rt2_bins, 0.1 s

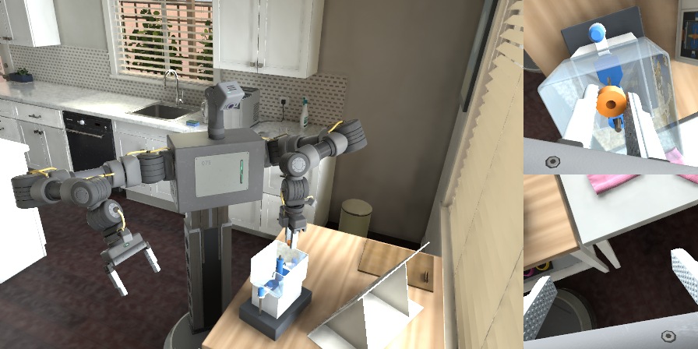R 479 -354 283, 47 33 -82, 58 -82 0, 110. L 453 145 276, 0 1 -100, 100 1 0, 25. Base. Camera 1372 -379 1016, -83 36 -42, 38 92 4

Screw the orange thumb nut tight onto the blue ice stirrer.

0 128 128 128 128 128 128 0 130 114 128 128 129 127 209 128 128 128
